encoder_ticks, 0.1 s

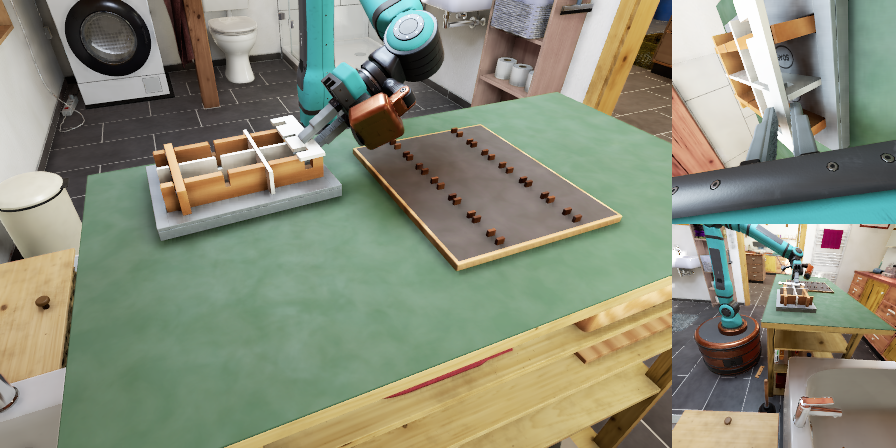R joints -22 -4 117 -59 73 17, 632 38 934, 38 -73 -57, -26 50 -82, 16. Base. Camera 1261 112 1253, -79 -4 -62, -5 100 0
1792,2001,3382,1377,2882,2244,16,0,0,2048

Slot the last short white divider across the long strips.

1801,1999,3374,1406,2873,2222,14,0,0,2048
